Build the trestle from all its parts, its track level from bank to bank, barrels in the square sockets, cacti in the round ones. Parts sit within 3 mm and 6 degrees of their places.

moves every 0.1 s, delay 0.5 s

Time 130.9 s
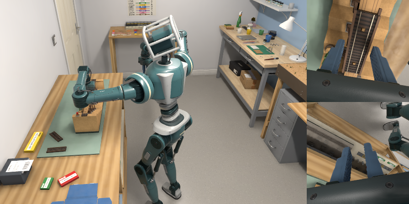C533 R488709688500600500576500435022e557644717 L392721609500600497600500507044e404673536

L500479499500500500508
L498480492500504500500
L494488483500508500500
L488495470500514500500
L484499458500521500500
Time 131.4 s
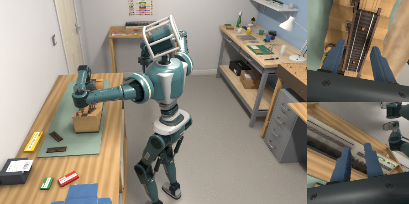C533 R488709688500600500576500435022e557644717 L392720609500600497600500507044e404673536

L481500449500526501500
L479500445500528501500
L478500444500528500500
L478500445500528500500
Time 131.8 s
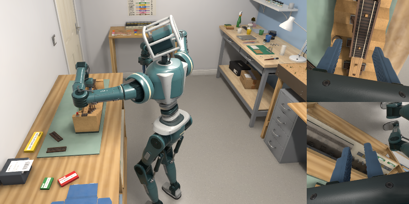C533 R488709688500600500576500435022e557644717 L390713603500600498600500498052e405670533

L478501444500528501500
L479503445499528501500
L479512444499529501500
L478522445499529501500
